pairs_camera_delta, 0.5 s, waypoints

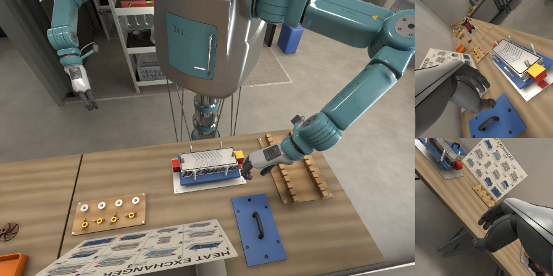R -429 -135 799, -2 61 79, 33 75 -57, 32, tips 15 23 125, 24 70 126, 6 70 125. L 147 106 638, -2 62 79, 99 -11 11, 27, tips 15 -26 124, 24 -68 126, 7 -68 125. Base. Camera 733, 2 -62 -79

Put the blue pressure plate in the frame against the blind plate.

R: position x=+0 y=+0 z=+0 grip=-1 thumb thumb_x=+0 thumb_y=+0 thumb_z=+0 index index_x=+0 index_y=+0 index_z=+0 middle middle_x=+0 middle_y=+0 middle_z=+1 | L: position x=+15 y=+84 z=-26 grip=+1 thumb thumb_x=+0 thumb_y=+0 thumb_z=+0 index index_x=+0 index_y=+0 index_z=+0 middle middle_x=+0 middle_y=+0 middle_z=+0 | base forward=+0 left=+0 turn_left=+0.0
